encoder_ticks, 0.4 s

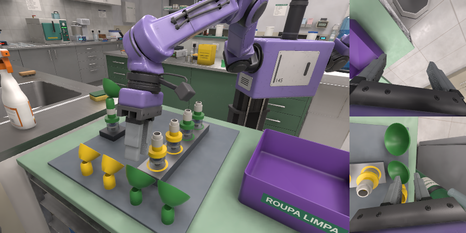R joints 134 19 -53 70 56 -64 71, 497 -671 142, 26 -16 -95, 82 -48 31, 30. L joints 152 13 56 91 1 -100 86, 423 18 282, 0 0 -100, 0 100 0, 94. Torso joints 732. Base. Camera 810 -666 371, -88 19 -44, 20 98 4
3575,2261,1443,2844,2688,1320,2861,30,3776,2192,2690,3083,2057,906,3030,94,732,0,0,2048

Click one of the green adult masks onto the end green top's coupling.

3544,2243,1431,2843,2696,1335,2962,30,3776,2192,2690,3083,2057,906,3030,94,732,0,0,2048
